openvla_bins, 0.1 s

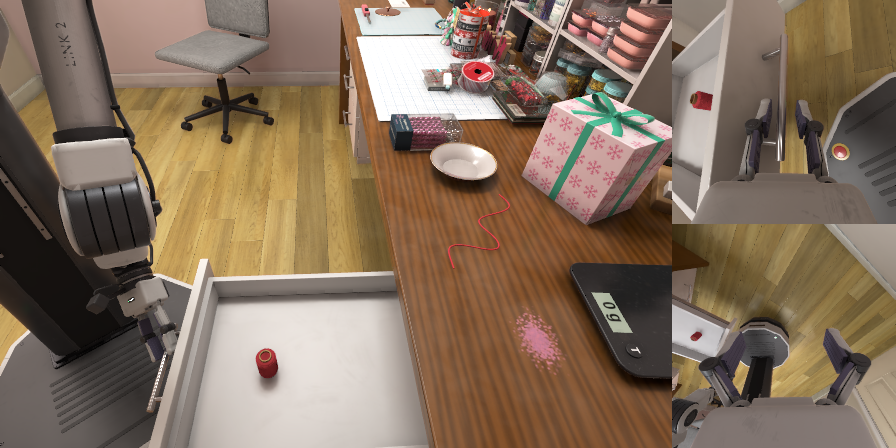R -359 337 18, -1 72 70, -78 43 -45, 96. L -330 240 722, 42 90 -10, -83 43 35, 31. Camera 1197, 1 -72 -69

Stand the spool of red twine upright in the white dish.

129 128 128 128 128 128 255 124 118 127 127 119 137 83
